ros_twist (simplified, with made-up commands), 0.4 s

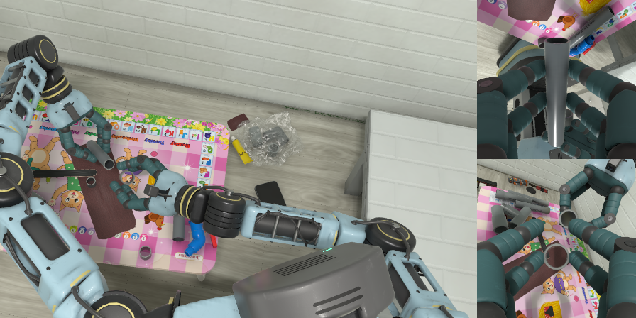R 391 297 503, 37 88 -31, 86 -20 47, 21, tips 19 -19 131, 19 19 131, -19 20 131, -19 -20 131. L 466 374 462, -37 -51 -78, 68 -72 15, 14, tips 19 15 130, 19 -15 131, -19 -15 131, -19 15 131. Camera -101 137 1488, 50 -5 -87, 9 -99 10

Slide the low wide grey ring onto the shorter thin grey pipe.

right_twist: {linear: {x: -0.014, y: 0.037, z: 0.073}, angular: {x: 0.23, y: -0.33, z: 0.01}}
right_gripper: {position: 0.021}
right_thumb: {thumb_x: 0.000, thumb_y: 0.000, thumb_z: 0.000}
right_index: {index_x: 0.000, index_y: 0.000, index_z: 0.000}
right_middle: {middle_x: 0.000, middle_y: -0.003, middle_z: -0.003}
right_ring: {ring_x: 0.000, ring_y: 0.004, ring_z: -0.004}
left_twist: {linear: {x: 0.000, y: 0.000, z: 0.000}, angular: {x: 0.00, y: 0.00, z: 0.00}}
left_gripper: {position: 0.000}
left_thumb: {thumb_x: 0.000, thumb_y: 0.000, thumb_z: 0.000}
left_index: {index_x: 0.000, index_y: 0.000, index_z: 0.000}
left_middle: {middle_x: 0.000, middle_y: 0.000, middle_z: 0.000}
left_ring: {ring_x: 0.000, ring_y: 0.000, ring_z: 0.000}
